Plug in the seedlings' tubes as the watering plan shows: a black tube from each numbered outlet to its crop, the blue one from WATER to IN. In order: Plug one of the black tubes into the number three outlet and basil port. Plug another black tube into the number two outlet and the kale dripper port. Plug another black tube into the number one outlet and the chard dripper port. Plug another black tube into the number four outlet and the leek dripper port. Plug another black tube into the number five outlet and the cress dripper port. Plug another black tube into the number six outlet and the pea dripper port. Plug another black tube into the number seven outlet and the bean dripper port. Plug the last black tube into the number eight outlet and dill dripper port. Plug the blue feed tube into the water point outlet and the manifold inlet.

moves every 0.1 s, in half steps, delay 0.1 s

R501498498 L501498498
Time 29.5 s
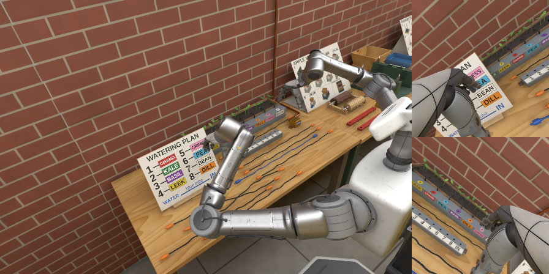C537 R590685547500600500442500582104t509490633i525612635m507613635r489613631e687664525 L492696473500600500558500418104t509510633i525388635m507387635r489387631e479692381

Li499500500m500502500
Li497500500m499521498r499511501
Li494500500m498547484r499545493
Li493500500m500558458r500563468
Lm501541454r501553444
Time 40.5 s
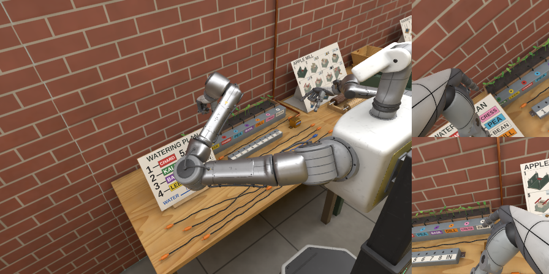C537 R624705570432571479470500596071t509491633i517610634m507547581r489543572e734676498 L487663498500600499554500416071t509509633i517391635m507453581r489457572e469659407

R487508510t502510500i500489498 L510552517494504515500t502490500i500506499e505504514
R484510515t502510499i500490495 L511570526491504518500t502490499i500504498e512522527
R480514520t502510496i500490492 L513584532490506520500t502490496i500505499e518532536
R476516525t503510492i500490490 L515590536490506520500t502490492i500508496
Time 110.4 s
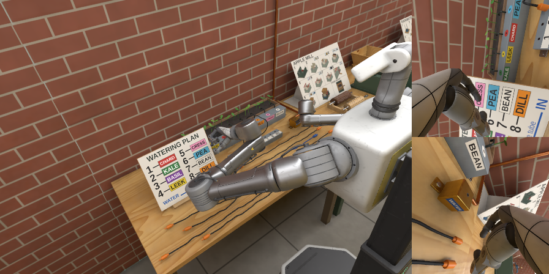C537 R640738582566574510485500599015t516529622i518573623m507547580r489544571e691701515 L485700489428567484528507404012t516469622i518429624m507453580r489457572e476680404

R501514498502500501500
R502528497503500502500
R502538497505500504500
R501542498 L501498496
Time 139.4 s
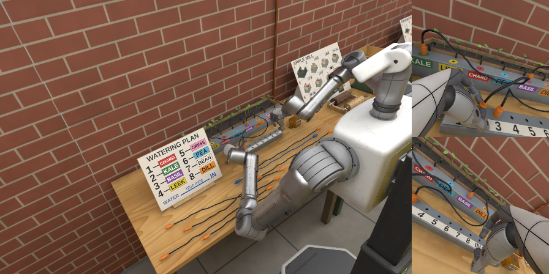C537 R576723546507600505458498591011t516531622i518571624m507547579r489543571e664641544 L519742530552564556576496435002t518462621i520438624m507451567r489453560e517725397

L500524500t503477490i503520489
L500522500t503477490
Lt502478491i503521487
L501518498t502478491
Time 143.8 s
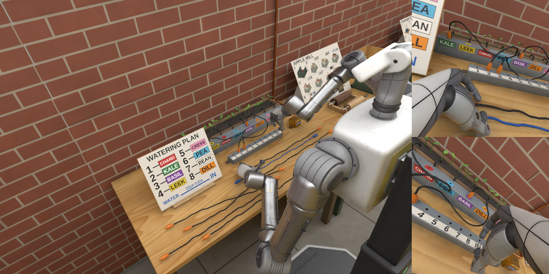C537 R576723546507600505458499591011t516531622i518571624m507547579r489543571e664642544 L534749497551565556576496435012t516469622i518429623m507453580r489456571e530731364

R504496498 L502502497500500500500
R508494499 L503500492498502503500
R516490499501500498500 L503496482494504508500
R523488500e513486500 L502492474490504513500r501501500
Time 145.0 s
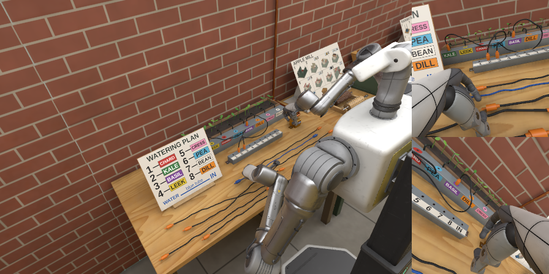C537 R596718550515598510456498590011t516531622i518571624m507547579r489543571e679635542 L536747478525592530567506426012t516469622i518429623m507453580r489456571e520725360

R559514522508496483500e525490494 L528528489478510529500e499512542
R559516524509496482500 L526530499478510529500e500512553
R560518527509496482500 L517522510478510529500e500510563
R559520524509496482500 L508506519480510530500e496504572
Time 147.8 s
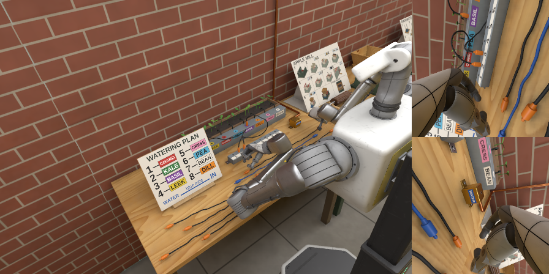C537 R646738572556575536446500584011t516531622i518571624m507547579r489543571e697639536 L524738495438574476536500407012t516469622i518429624m507453580r489456571e511715417

hold
L500500497
R500504497 L501506498502496501500
R500514497502500501500 L501512498502490501500
R501526498503500502500 L502524501503482502500
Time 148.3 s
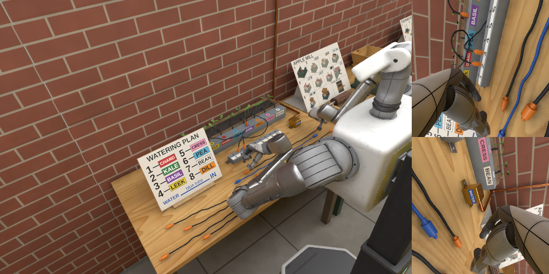C537 R646738572556575536446500584011t516531622i518571624m507547579r489543571e697639536 L524738495438574475537500407012t516469622i518429624m507453580r489456571e512716417

R503536500505500504500 L502534501505476504500e541522508
R503540500 L503540500504474501500e554532501
R501540498504500501500 L503540500504478501500e558532496
R500532497 L501534498503488502500e545522494
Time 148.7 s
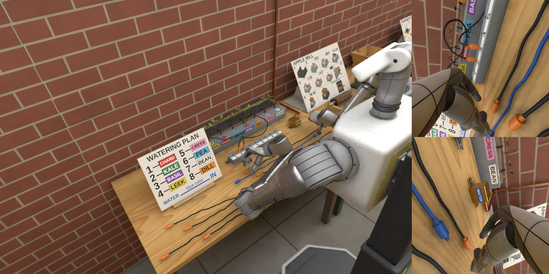C537 R647747573555575538446497584011t516531622i518571624m507547579r489543571e695647537 L525746495443575466554503416012t516469622i518429624m507453580r489456571e523722417

R500524497502500501500 L500528497502494501500e528514493
R500516497 L498522496e514508495
R500510497 L500514497
R500506497 L501508498
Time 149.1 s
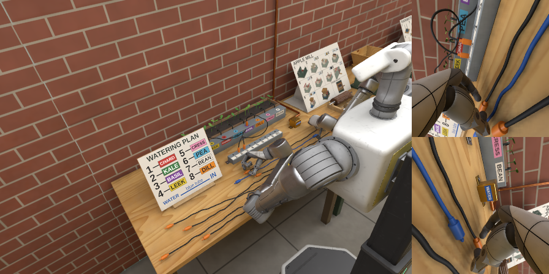C537 R646752573554574539446496584011t516531622i518571624m507547579r489543571e693650537 L525752495444574464558504418012t516469622i518429624m507453580r489456571e527724416

L501506498
hold
hold
Rt500504500i500497500 Lt500497501i500503500
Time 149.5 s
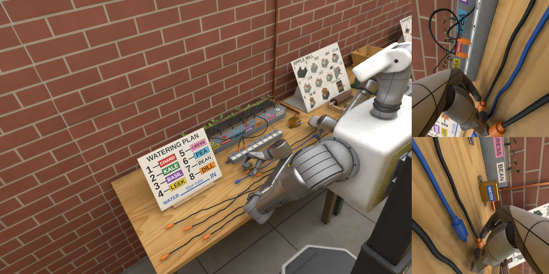C537 R646753573554574539446496584011t516531622i518571624m507547579r489543571e693650537 L525752495444574464557504418012t516469622i518429624m507453580r489456571e527724416

Rt501505500i501495500 Lt501496500i501505500
Lt501496500
Rt501505500i501495500 Lt501495500i501505500
Rt501505500i500495500 Li500505500
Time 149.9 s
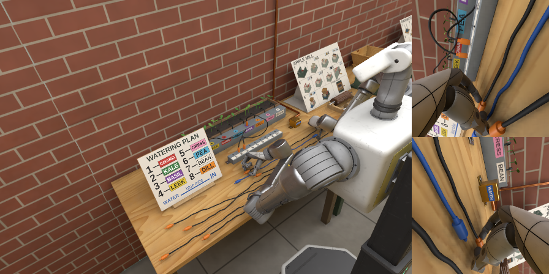C537 R646753573554575539446496584006t517534622i519567624m507547579r489543571e693650537 L525752495444574464557504418010t517469622i519433624m507453580r489456571e527724416

Rt501505500i500495500 Li500505500
R500502500t500504499i500496498 Lt501495500i500505500
Rt501512495i502488493m500500498r500501498 Lt500499500i500505500
Rt502520491i504481488m500500496r500500497 Li501505500
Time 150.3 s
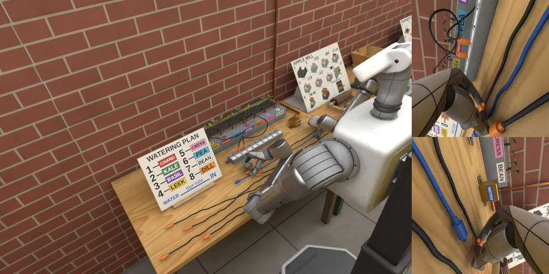C537 R646753573554575539446496584003t517536623i519564624m507547579r489543571e693650537 L525752495444574464557504418006t517468623i519438624m507453580r489456571e527724416

Rt502523490i504480488r500500497 Lt501494499i501504498
Rt502523491i504481489m500500497r500500497 Lt502484495i503512493m500500497r500500497
Rt502523491m500500497r500500497 Lt503476491i504519487
Rt502522491m500500497r500500497 Lt503474490i504520487m500500496r500500497
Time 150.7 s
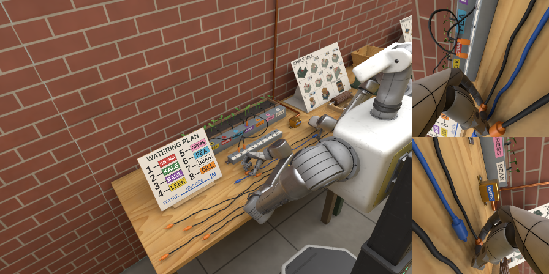C537 R647753573554575539446496584001t518537622i519562623m507547575r489544567e693651537 L525752495444574464557504418004t517468622i521443623m507453578r489456570e527724416

Rt502522491m500500497r500501497 Lt503475490m500500497r500500497
Rt502522491m500500497r500501497 Lt503474490m500500497r500500497
Rt502522491m500500497r500501497 Lt503474490m500500497r500500497
Rt502522491m500500497r500501497 Lt503474490m500500497r500500497
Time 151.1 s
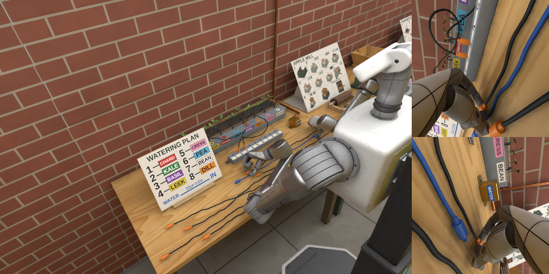C537 R646753573554575539446496584001t518537622i519562623m507547571r489545563e693651537 L525752495444574464557504418004t517468622i520443623m507453574r490456566e527724416

Rt502522490m500501498 L502504501t503474490m500500497r500499497
Rt502522490m500501498r500501499 L504500505t503474490m500500497r500499497
Rt502522490m500501499r500501499 L506498512t503474490m500500497
Rt502522491 L508500516t503474490m500500497r500499498
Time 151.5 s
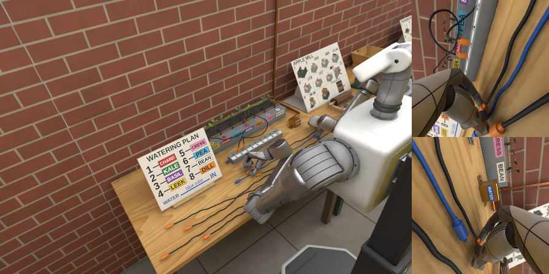C537 R646753573554575539446496584002t518537622i519562623m507548568r489546561e693651537 L526752496444574464557504418004t517467623i520443623m507452571r489455562e528724417

Rt502522490 L506504512t503474490m500499498
Rt502522490 L504506505t503474490r499499499
Rt502522490 L502508501t503476491i504517489r500499500
Rt502522490 L502508501t502485495i502507495m500500502r500501504
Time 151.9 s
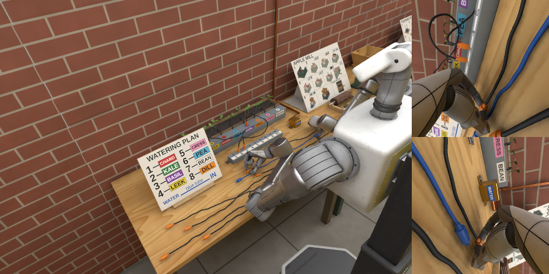C537 R646753573554575539446496584002t518537622i519562623m507548568r489546560e693651537 L527752498443574464557504418004t517467623i520443623m507452568r489454561e529724419

Rt502522490 Lt500495498i499494499m499500506r500502509
Rt502522490 Lt500499500i498489501m499501507r500501508
Rt502522490 Lt500499500i498489501r500501506
Rt502522490 Lm500500503
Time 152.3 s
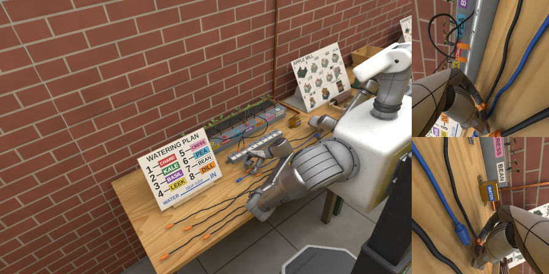C537 R646753573554574539446496584002t518537622i519562623m507548568r489546560e693651537 L527752498444574464557504418008t517468622i519435623m507452574r489456569e529724419

Rt502522490 Li500498500m500500502r500501502
Rt502522490 Li500501500m500500502r500500501
Rt502522490 Lt500496500i500504500m500501504
Rt502522490 Lt501495500i500505500
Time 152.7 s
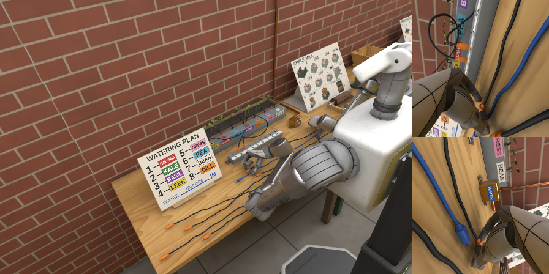C537 R646753573554575539446496584002t518537622i519562623m507548568r489546560e693651537 L527752498444574464557504418010t517468622i518431624m507453577r489457571e529724419

Rt502522490 Li501505500
Rt502522490 Lt501494500i501505500
Rt502522490 Li501505500
Rt502522490 Lt501493499i500505500
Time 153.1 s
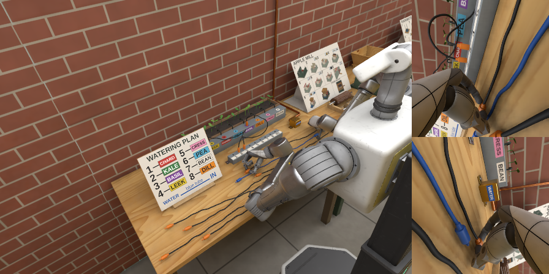C537 R646753573554575539446496584002t518537622i519562623m507548568r489546560e693651537 L527752498444574464557504418006t517467623i519437624m507454580r489457572e529724419

Rt502522490 Lt501493499i500505500
Rt502522490 Lt501493498i500504498
Rt502522490 Lt502484494i503512493m500499498r500500497
Rt502522490 Lt503475490i504520487m500500496
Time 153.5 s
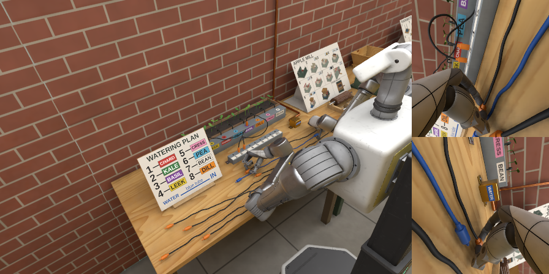C537 R646753573554575539446496584002t518537622i519562623m507548568r489546560e693651537 L527752498444574464557504418004t517467623i519440624m507454580r489457571e529724419

Rt502522490 Lt503472489i504521487r500500497
Rt502522490 Lt503473489m500500497r500500497
Rt502522490 Lt503473489m500500497r500500497
Rt502522490 Lt503473489m500500497r500500497
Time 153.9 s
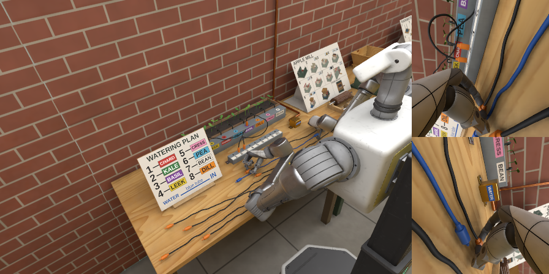C537 R646753573554575539446496584002t518537622i519562623m507548568r489546560e693651537 L527752498444574464557504418003t517467623i520443623m507453575r489456567e529724419

Rt502522490 Lt503473489m500500497r500499497
R498498499t502522490 L502506501t503473489m500500497r500499497
R498494499t502522490 L502502501t503473489m500500497r500499497
R497488498t501520491i503483491 L502498501t503473489m500500497r500499497
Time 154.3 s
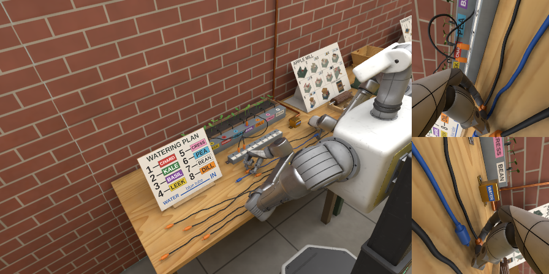C537 R646752573554575539446496584002t518537622i519562623m507548568r489546560e693650537 L527752498444574464557504418003t517467623i520443623m507453571r489455563e529724419

R494482495t501515494i502488494m500501499 L503492500t503473489m500499497
R488474493499502502500t500510497i500492497r500501499 L501488498506498499500t503473489r500499499
R480466493496502505500t500509497r500501500e498478503 L500488497508496496500t503473489m500499499r500499499
R472458491497502508500t501510497e494470505 L498490493509494492500t503473489
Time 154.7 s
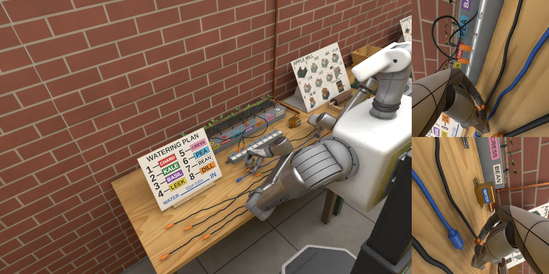C537 R644748572553576537447496585002t518538622i519563624m507549567r489547559e694647537 L527751499445576465558505419003t517466623i520442623m507452568r489454561e529724419

R463454490494502511500t500510496 L496492492511494488500t503474489
R456448489493502512500t500510496r500499500 L493496492514492488500t503474488
R448442489492504514500t500510496m500499501 L493500490516490485500t503474488
R441440488491504516500t500510496 L493504490519488482500t503474488
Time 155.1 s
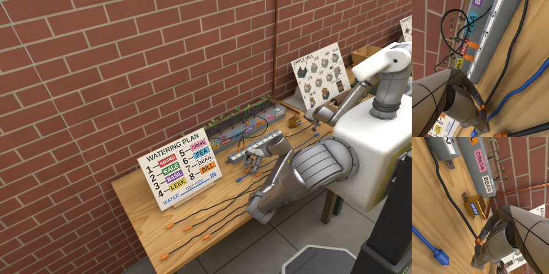C537 R634737570547582532449495586002t518538622i519563624m507549567r489547560e693641538 L527750497455584470564507423003t517466623i520442623m507452568r489454560e530725415

R434438488491504518500t500510496 L490510487520486480500t503474488
R430438487490504520500t500510496e482466507 L488514486523486480500t503474488
R430436487487506520500t500510496e482462507 L490514487524486478500t503474489
R428438486487506520500t500510496e478468506 L488514489522486477500t503474489
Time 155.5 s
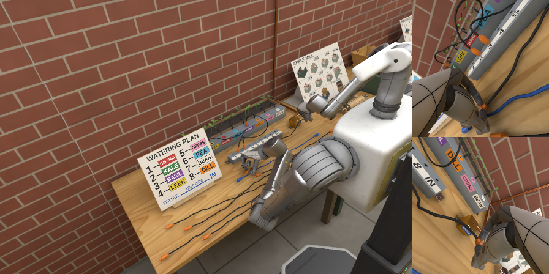C537 R620725568535591524453495588002t518538622i519563624m507548568r489546560e690634539 L526752496472594481572508432003t517466623i520442623m507452568r489454560e531729407

R427440488489504522500t500510496 L493510492522486477500t503474489
R424444488489504522500t500510497 L497502498522484477500t503474489e509510474
R425450486489504522500t500510497 L502492504522484477500t503474489
R422456487490504520500t500510496 L504480511524486478500t503474489i504521486
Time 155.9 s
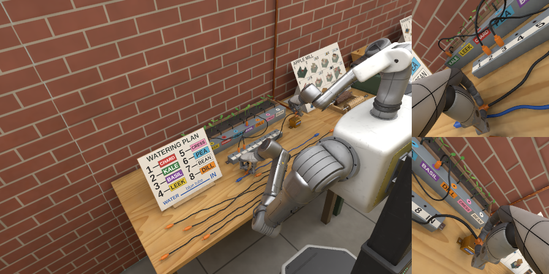C537 R605714565523596516456495590002t518538622i519563624m507548568r489546560e687629540 L525752496488599494580506440003t517465623i520442624m507452568r489454560e533730403

R422464487490504520500t500510496e460488510 L508468513524486478500t503474489
R421470486490504520500t501511495i502490495 L508462516524486478500t503474488e511502506
R418478483490504520500t501513495i502488494 L504460521524486478500t503474488e492496511
R413486482490504520500t501515494i502486493 L499462522524486478500t503474488e479492512
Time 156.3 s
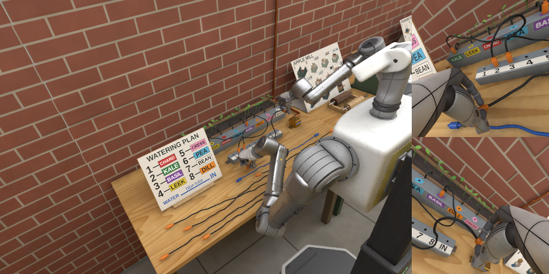C537 R585707562507600506460497591002t518538622i520563623m507548568r489546560e677627542 L528744502507599513587501451002t517465623i520441624m507452568r489454560e536731403

R410494483488504519500t501518493i502484491 L493466522522486477500t503474488e474490508
R410500483488504519500t502520492i503482490 L489470522524486475500t503474488e473490502
R410502483491504518500t502522490i504480488 L487476520525486476500t503474488e471490496
R410504483493504520500t502522490 L482482517525484476500t503474488e480496490
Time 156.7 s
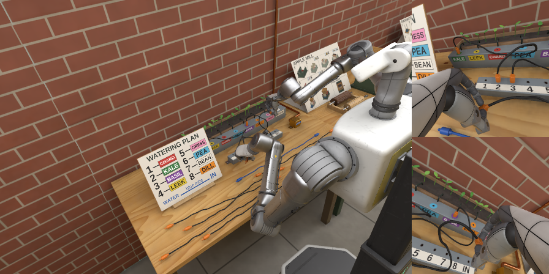C537 R565707558494600498463500593001t518538622i520563623m507548568r489546560e664631544 L526738508521593531591493460002t517465623i520441624m507452568r489454560e530729403

R409504482493504520500t502521490 L478488516525484476500t503477490i504520487e500502487
R409504482490504520500t502521490 L475490516525486476500t502479491i503517489m500499499
R410504483490504520500t502521490 L475492516525486476500t502482493i503514492
R411508486491504518500t502521490 L476494515525484476500t502480492i504516490
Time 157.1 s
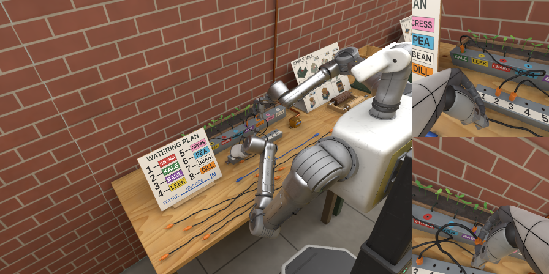C537 R547708555482598492465502594001t518538622i520563623m507548568r489546560e654636544 L522735512531582548593484467000t518457621i520447621m507451567r489454560e530730400

R412512487492504517500t502521490e434536491 L475492516525484476500t502480492e497502488
R413514490495504516500t502521490e434536488 L475492516524484478500t502480490i504518488m500500501e484498485
R416518492496502515500t502521490e436540485 L476492515523484480500t502480490e497502490
R446514495497502510500t502521490 L487496508515490486500t502479490
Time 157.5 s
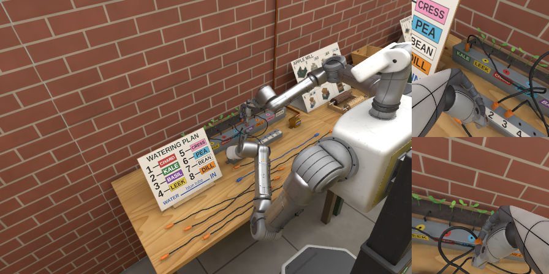C537 R525712552470594486468504595001t518538622i520563623m507548568r489546560e637645541 L517733517538564567592471475000t519457621i520447621m507451568r489454560e531731397

Rt502521490 L496498502t503483492i503515490m500500499r500499499
R503498500t503521490 Lt502489495i502509494m500499497r500499498
Rt502516493i502485492m500501499 Lt501496498i501503498r500499498
Rt501510496i500490495r500501499 Lt500502500i500497501m500499498r499499498
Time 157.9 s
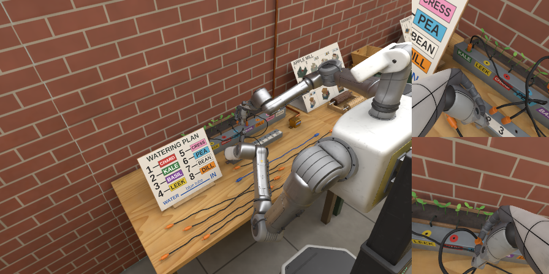C537 R523712552467593486468504595001t518538622i521563623m507549568r489546560e636647541 L516733518538561569592470476000t518457621i520447621m507450565r489453558e532731396

Rt501509497i499491496r500501500 Lm500501502r500500502
Rt501509497 Lt500501500m500502505r500501504
Ri501492496r500500501 Lt501497498i501503498m500502507r500502505
Lt502488495i502512493r500502504
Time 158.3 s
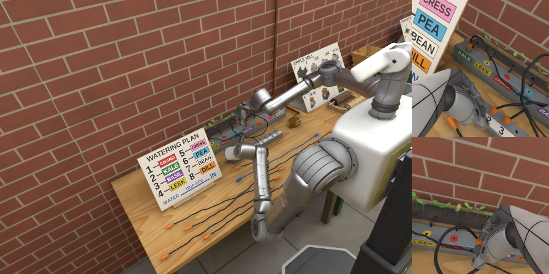C537 R523712552467593486468503595002t518538622i519563623m507549567r489547560e636647541 L516733518538562569592470476000t518459621i521445622m507452570r489454562e532731396

Lt499504501i499496502m500501511r500503510
R501496498 Lt499507502i499488503m500502506r500502508
R500494497 L501496498t498510501i498485502m500502505
R501490496 L501494498t498510501i498486501m500499502
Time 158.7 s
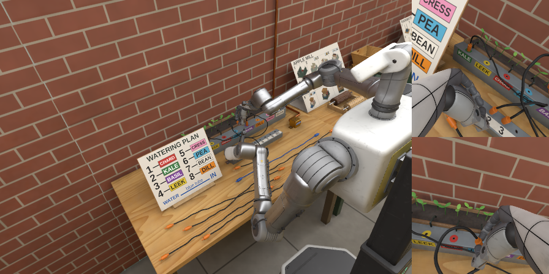C537 R523712552467593486468503595002t518538622i519563623m507549567r489547560e636647541 L516733518538562569592470476000t518462622i520438624m507454578r489457571e532731396

R501486496 L501492498t498510500i498488500
R502482494 L501492498t499508500
R500478490 L501490498
R502474487499500502500 L501486498t500502500
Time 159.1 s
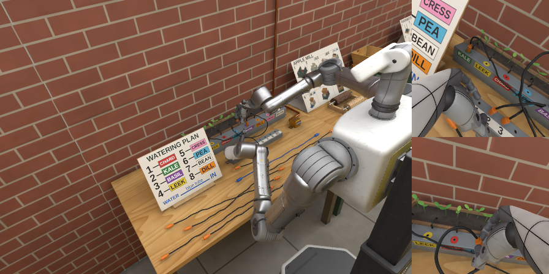C537 R522709551467593486468503595002t518538622i519563623m507549567r489547560e636645541 L516732518538562569592470476020t516474622i518424624m507453580r489457571e532731397

R504468485 L501484498
R505464484499500502500 L501482498t500499500i500501500
R504460478499500502500 L501480498
R504456475498500503500e500474503 L500480497
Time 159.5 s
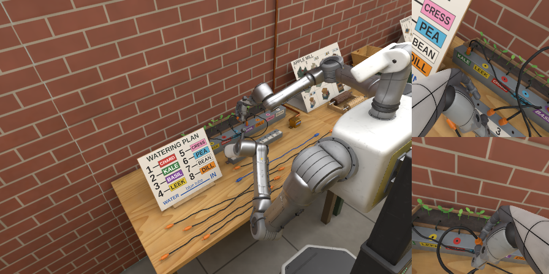C537 R523701548466593485468504595002t518538622i519563623m507549567r489547560e637642541 L516728518538561569592470476020t516474622i517424624m507453580r489457571e531731398

R505452474e504470501 L498480493500502500500e486494505
R507446470499500504500t501510496m500499501e508472503 L496480492
R508442469499500504500t501510496e509470502 L494478491500502503500e493492502
R509442464498498503500t501511496i502491496e507470500 L492482487500502503500e486496499
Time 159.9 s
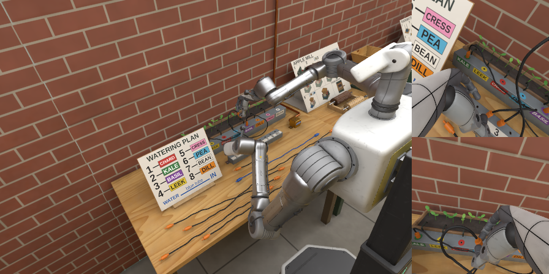C537 R524692543463592485469503595002t518538622i519563623m507549567r489547560e639637542 L515725517539561569592470475019t516474622i518425624m507453580r489457571e529730399

R509438462498498503500t501513495i502488495e507466500 L491480486
R510438463498500503500t502515494i503486493 L488478483502502501500
R510438460498500506500t502518493i503484492 L488478483500504503500
R513438460498500506500t502520491i504482490 L487480480500504503500
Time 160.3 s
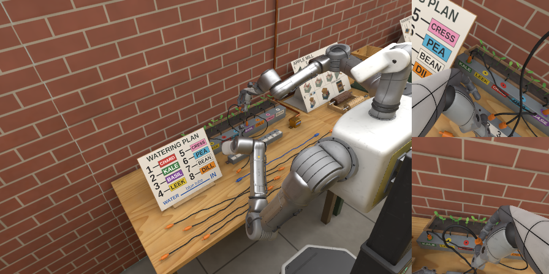C537 R526678534460590483468503595001t518538622i520563623m507548568r489547560e641628542 L512720513539562568592472473019t516474622i518425624m507453580r489457571e526729397

R513438460498500503500t502522490i503480488 L486480479500504503500
R510438460498500503500t502522490e501464496 L482478477500504503500
R510438460496498505500t502522490e504464495 L479480474500504503500
R513438460498498506500t502520491i503481489e506464495 L479480472502506501500
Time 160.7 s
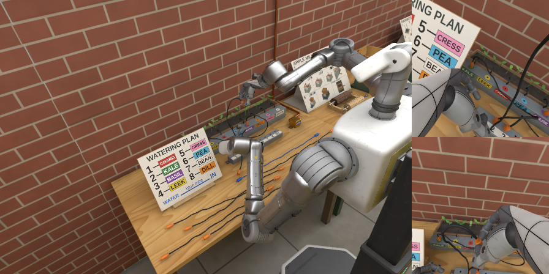C537 R528666527457588482468504595001t518538622i520563623m507548568r489547560e642623542 L509717510540562567592474471019t516474622i518425624m507453580r489457571e523728395

R513436460498500506500t502520491 L477480470500506503500
R513438460496500505500t502518492i502483491 L477480468500506503500
R513438460498498503500t502521491i504481490 L474482465502506504500
R512438461498500503500t502521491 L474484465502506504500
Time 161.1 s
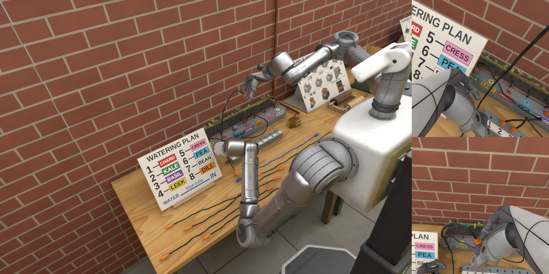C537 R530651517453586480467504594001t518538622i519563623m507548568r489547560e644614540 L503712502541563566591476466019t516474622i518425624m507453580r489457571e516726387

R510434463498500506500t502521490 L472484464501506506500
R511436466498498506500t502521490i504481489e503462490 L472486461499506504500e469482462
R510436470t502515493i503486493m500501499r500500499 L470488457500506503500e469482454
R509432472499500504500t501509496i502492496 L466490455502508504500
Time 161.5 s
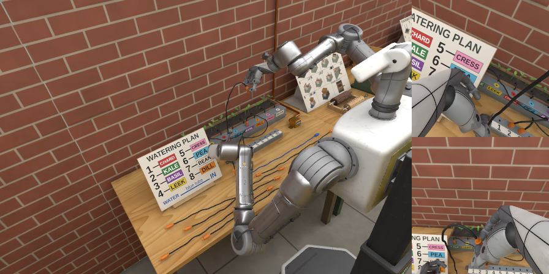C537 R532638510450584479467504594001t518538622i519563623m507549568r489547560e645605538 L496710494542564564590479462019t516474622i518425624m507453580r489457571e511723378

R509432474498500506500t500509496 L465494454501508506500
R508432479496500505500t501509496 L462494454501508506500
R507434480496500505500t501510496r500500501 L463496452501508506500
R503438482498500506500t501510497 L465498454502508504500
